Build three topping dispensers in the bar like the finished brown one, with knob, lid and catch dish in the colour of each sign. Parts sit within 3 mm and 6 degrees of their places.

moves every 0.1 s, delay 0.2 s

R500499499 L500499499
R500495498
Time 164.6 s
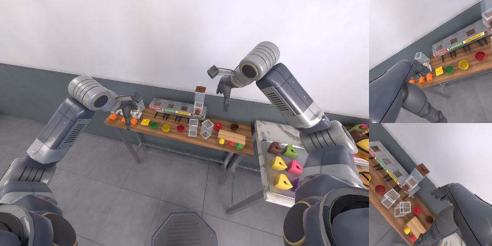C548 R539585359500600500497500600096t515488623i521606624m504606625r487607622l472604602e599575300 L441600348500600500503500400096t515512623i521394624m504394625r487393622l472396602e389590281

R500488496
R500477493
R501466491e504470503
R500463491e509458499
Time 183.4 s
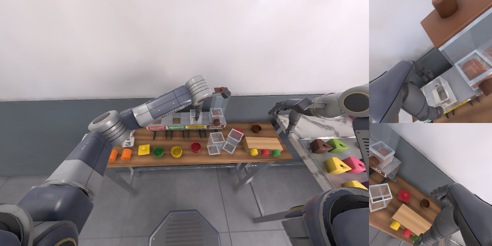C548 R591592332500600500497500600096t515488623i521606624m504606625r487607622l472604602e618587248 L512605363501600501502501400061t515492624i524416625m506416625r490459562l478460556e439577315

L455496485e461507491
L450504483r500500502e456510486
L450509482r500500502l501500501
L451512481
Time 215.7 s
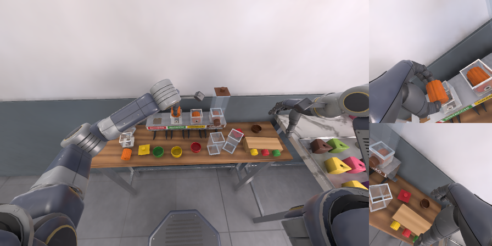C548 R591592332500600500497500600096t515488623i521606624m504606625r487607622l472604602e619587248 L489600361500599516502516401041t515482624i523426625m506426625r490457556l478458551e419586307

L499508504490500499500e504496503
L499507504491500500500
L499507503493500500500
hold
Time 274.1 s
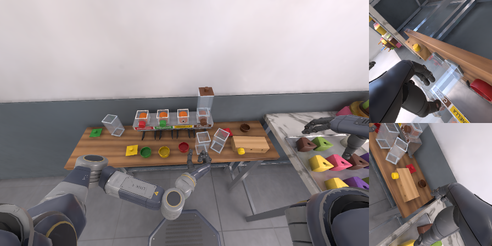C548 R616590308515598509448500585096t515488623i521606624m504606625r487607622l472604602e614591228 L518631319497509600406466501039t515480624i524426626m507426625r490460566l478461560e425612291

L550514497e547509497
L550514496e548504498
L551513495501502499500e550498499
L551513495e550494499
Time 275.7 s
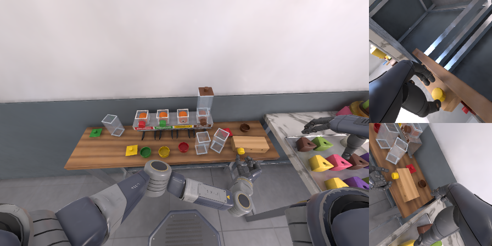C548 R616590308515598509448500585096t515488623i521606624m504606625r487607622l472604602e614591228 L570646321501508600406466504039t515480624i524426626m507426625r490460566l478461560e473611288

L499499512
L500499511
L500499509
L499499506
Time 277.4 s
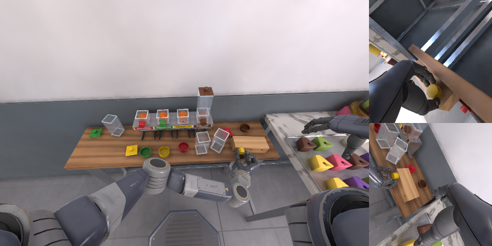C548 R616590308515598509448500585096t515488623i521606624m504606625r487607622l472604602e614591228 L570646327501508600406466504029t515475625i524432626m507430625r490460566l478461560e472610289

Lm500506499
L499499502m500506499
Lt501488497i499508498m499505498r500500499l501500499
L498499498t502478494i498512497m499508497r500500497l501500497
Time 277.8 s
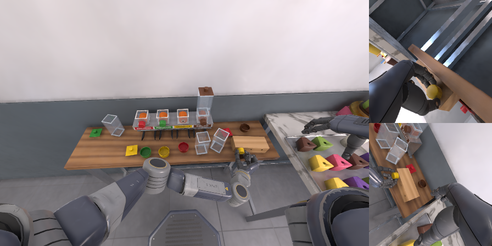C548 R616590308515598509448500585096t515488623i521606624m504606625r487607622l472604602e614591228 L571646328501508600406466504027t515477625i524434626m507435626r490460566l478461560e472610290

L498500488t502477494i498511497
L498500477i498511497m500509496r500500497l501500497
L498500464i498512496r500500497e505504492
L498500456t501480494r500500497l500500498e507505490
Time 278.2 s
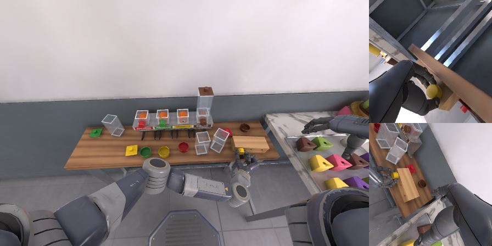C548 R616590308515598509448500585096t515488623i521606624m504606625r487607622l472604602e614591228 L570646325501508600406466504024t515474624i524436626m506436625r490460564l479461557e472611288

L495498458r500500497l500500498e505506490
L491494468
L480484482500499500500t502478493i499512496r500499497l500499498
L468475492500498500500t502477493m500510496l500499498
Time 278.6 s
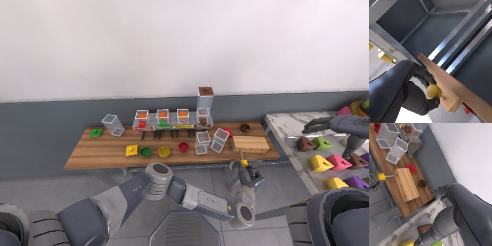C548 R616590308515598509448500585096t515488623i521606624m504606625r487607622l472604602e614591228 L568645308502508600406466504024t515475624i524436626m506436625r490460560l479461554e473613285

L462470496500498500500t502475492i498513496l500499498
L459468496t502473491i497515495m499512495r500499498
L459467498500498500500t502471490l500499499e469503506
L459467501r499499499e470500507
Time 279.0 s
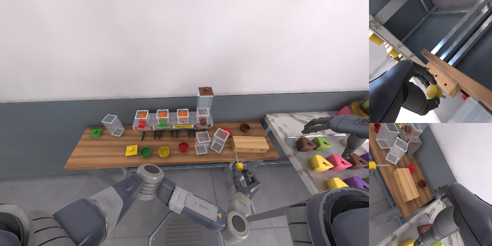C548 R616590308515598509448500585096t515488623i521606624m504606625r487607622l472604602e614591228 L555635305500509600406466503023t515474624i524436625m507436625r490459558l478459552e460617287

L458469507500498500500r499498499l500499499e467498507
L457472513e464497507
L456477518500498501500e461494507
L455483521e456490507
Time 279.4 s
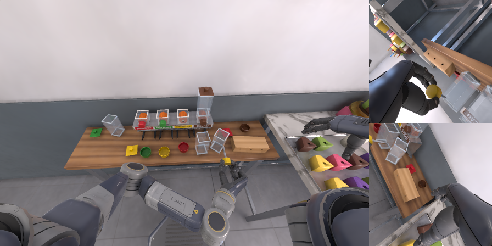C548 R616590308515598509448500585096t515488623i521606624m504606625r487607622l472604602e614591228 L537622307498510599406466502023t514474624i524436625m506436625r490458556l478458551e444616290

L455490523501498500500e451485505
L454497525e447480502
L453502524500498500500e445477499
L454504522499498500500e447474495
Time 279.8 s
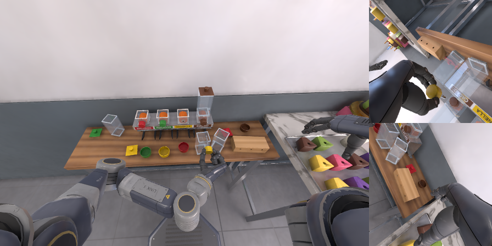C548 R616590308515598509448500585096t515488623i521606624m504606625r487607622l472604602e614591228 L518616316496510599406466500023t514474624i524436625m506436625r490457556l478458551e423610293

L461503523499498500500e456473494
L470502526
L483501524500499500500
L494500519
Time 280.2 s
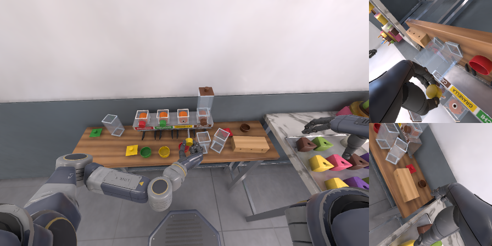C548 R616590308515598509448500585096t515488623i521606624m504606625r487607622l472604602e615591228 L501617327494510599406466498023t514474624i524436625m506436625r490457556l478458551e403598291

L499499510
hold
hold
hold
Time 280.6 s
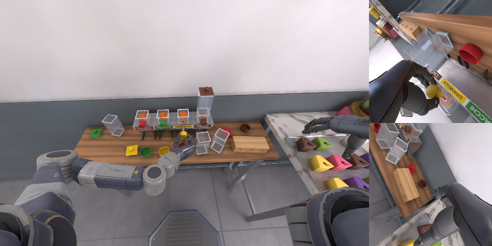C548 R616590308515598509448500585096t515488623i521606624m504606625r487607622l472604602e615591228 L498617334494511599406466498023t514474624i524436625m506436625r490457556l478458551e401596291

L501498500
L502498502501499500500
L501498503
L500498504500500500500
L499499505t504472490i497516494
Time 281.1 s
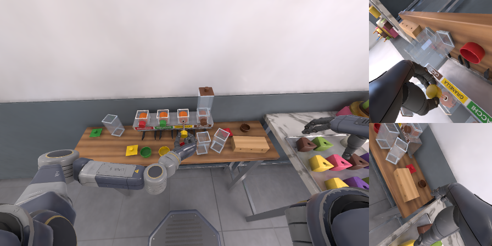C548 R616590308515598509448500585096t515488623i521606624m504606625r487607622l472604602e615591228 L499617335493510599406466497023t514474624i524436625m506436625r490457556l478458551e402596292

L498500505
L498500505
L498500505
L499499503
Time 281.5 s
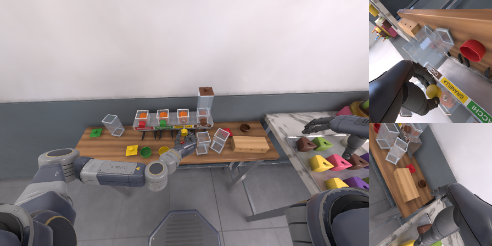C548 R616590308515598509448500585096t515488623i521606624m504606625r487607622l472604602e615591228 L498617337493510599406466497023t515474624i523436625m506436625r490457556l478458551e402595292

hold
hold
hold
L499500505
